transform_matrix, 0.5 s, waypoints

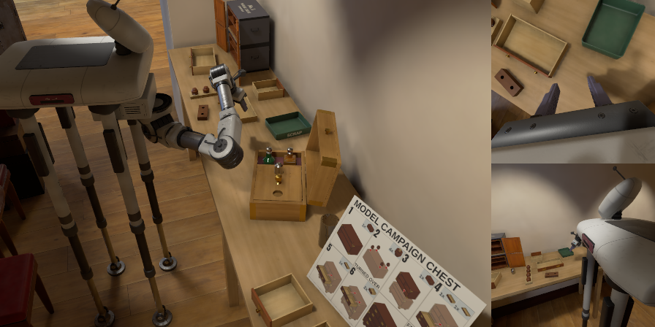R 550 181 157, 29 39 -87, 80 -60 0, 54. Base. Camera 528 -1423 1115, 2 79 -62, 100 -5 -3
matrix: 0.524 0.800 0.292 0.550 0.700 -0.600 0.386 0.181 0.484 0.002 -0.875 0.157; gripper: 0.054
base: 0.000 0.000 0.000

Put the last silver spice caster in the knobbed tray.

matrix: 0.463 0.846 0.264 0.507 0.733 -0.533 0.423 0.378 0.499 -0.003 -0.867 0.141
